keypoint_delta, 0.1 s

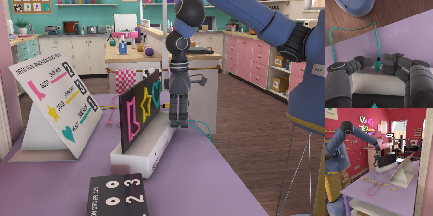R 61 350 945, 5 100 -1, -21 0 -98, 17, tips 0 -21 159, 15 19 160, -15 19 160. Base. Camera 391, 0 30 95, 100 1 0

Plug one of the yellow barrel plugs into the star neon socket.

R502490500500501505498501496t500500499i500502500m500501500 B500500500
